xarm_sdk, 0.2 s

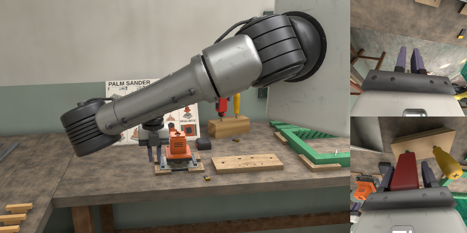R 618 -358 179, 1 -1 -100, -31 -95 0, 56. L 468 162 119, 0 0 -100, -60 -80 0, 15. Base. Camera -254 717 564, 70 -63 -32, -67 -74 -2
right.set_servo_cartesian([618.1, -357.9, 178.8, 179.9, -0.8, -18.1])
right.set_gripper_position(505)
left.set_servo_cartesian([467.6, 162.3, 119.0, 180.0, 0.1, -36.8])
left.set_gripper_position(133)
base.move(0.0, 0.0, 0.0)

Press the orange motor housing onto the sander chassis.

right.set_servo_cartesian([618.1, -357.9, 183.8, 179.9, -0.9, -18.2])
left.set_servo_cartesian([469.4, 157.5, 120.0, 180.0, 0.1, -36.8])
left.set_gripper_position(232)
base.move(0.1, 0.0, 0.0)
